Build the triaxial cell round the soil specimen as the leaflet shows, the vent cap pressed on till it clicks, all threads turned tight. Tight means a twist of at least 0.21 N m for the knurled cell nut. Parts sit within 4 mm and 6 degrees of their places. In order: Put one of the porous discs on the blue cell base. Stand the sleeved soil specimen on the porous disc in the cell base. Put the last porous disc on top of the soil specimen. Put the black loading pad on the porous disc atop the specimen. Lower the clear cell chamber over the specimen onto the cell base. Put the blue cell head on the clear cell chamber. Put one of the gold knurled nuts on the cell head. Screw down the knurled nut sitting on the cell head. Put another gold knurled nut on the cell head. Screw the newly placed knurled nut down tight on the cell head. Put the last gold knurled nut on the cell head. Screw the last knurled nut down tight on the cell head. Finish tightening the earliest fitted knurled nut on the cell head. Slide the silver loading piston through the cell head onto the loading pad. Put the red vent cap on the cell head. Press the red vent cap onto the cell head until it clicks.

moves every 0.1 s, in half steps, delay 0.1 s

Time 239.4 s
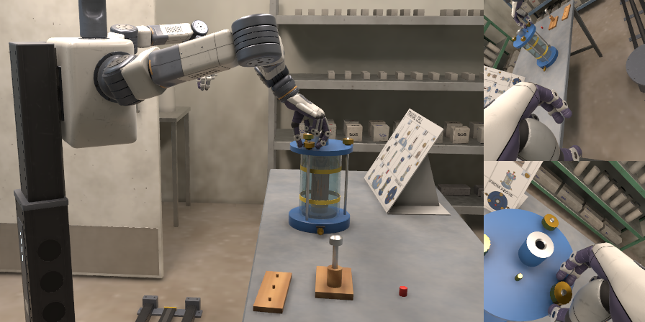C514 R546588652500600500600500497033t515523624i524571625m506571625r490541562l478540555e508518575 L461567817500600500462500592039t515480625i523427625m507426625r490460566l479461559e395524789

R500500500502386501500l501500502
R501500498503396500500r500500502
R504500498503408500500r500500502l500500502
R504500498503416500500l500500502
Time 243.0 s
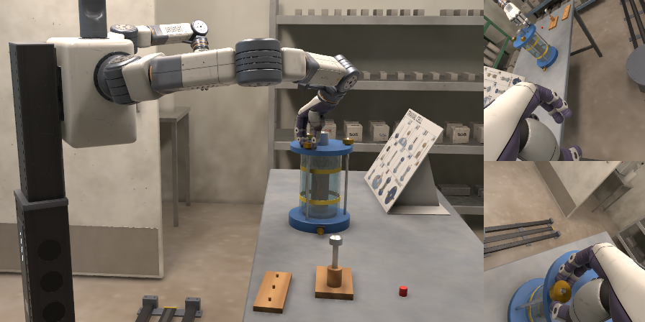C514 R546588651500600499459501591022t515528624i524566625m506565625r490541557l478541552e510529572 L461567817500600500462500592039t515480625i523427625m507426625r490460566l479461559e395524789

R497500500501604498500
R499500502501594498500t502508498m500495498r500501499
R499500502503588500500t502506499i499497500m500496499r500501499
R499500502503582500500t502508498i499497499e484484485
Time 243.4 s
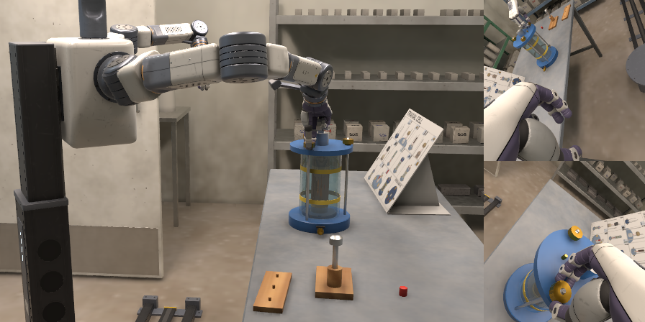C514 R546588651500600499524501597023t515527624i524565625m506565625r490542557l478542551e502526559 L461568817500600500462500592039t515480625i523427625m507426625r490460566l479461559e395525789

R499500502500578500500t502507499e493502489
R499500502500582500500t502508498e503518497
R499500502500586500500t502509498i499496499m500495498e514530511
R499500502500592500500t502510498e522524523
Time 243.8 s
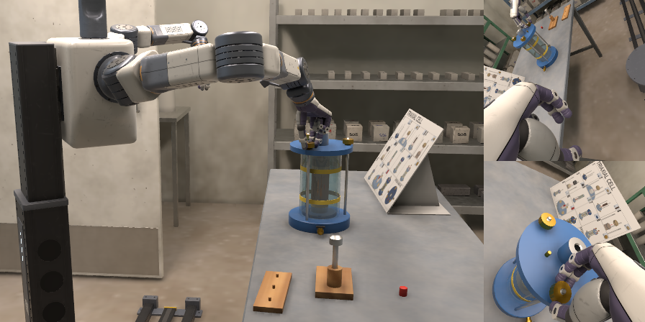C514 R546588651500600500564500577023t515527624i524566625m506565625r490543556l478542551e500525557 L461567817500600500462500592039t515480625i523427625m507426625r490460566l479461559e395525789

R499500502500604500500
R500500503500614500500
R500500503497620500500
R500500503497620500500e549476609
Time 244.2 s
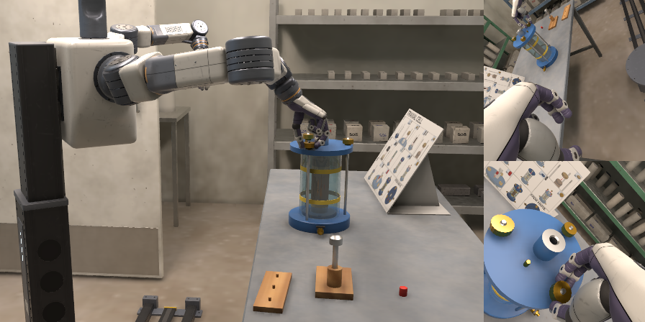C514 R546588651500600501599500513023t515527624i523566625m506565625r490543556l478542551e505527564 L461567817500600500462500592039t515480625i523427625m507426625r490460566l479461559e395525789

R500500503497622500500e543470616
R502500501497622500500
R502500501497624500500e529488611
R502502501499622502500t504511497e518480605
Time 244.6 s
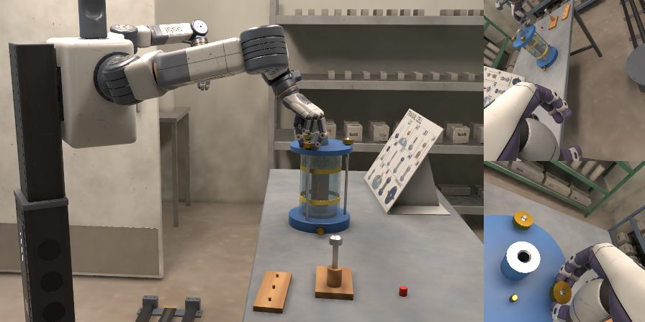C514 R546588651500600501580500440023t514527624i523565625m506565625r490543556l478542551e513523583 L461567817500600500462500592039t515480625i523427625m507426625r490460566l479461559e395525789

R500500500499622502500e508466599
R500500500499614502500e501466585
R499500502499596502500e500482567
R499500502499572502500
